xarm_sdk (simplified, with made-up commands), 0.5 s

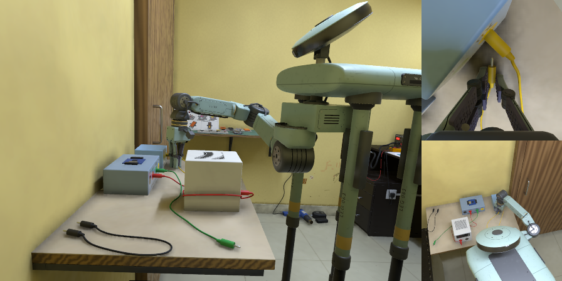R 570 -277 18, 6 3 -100, -88 -47 -6, 12. Base. Camera 747 804 307, -28 -95 -17, -96 27 4
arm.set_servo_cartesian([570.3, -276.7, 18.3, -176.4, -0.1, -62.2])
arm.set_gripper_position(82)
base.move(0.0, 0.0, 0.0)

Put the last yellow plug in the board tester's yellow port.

arm.set_servo_cartesian([572.0, -264.1, 50.0, -176.6, -0.1, -57.5])
arm.set_gripper_position(2)
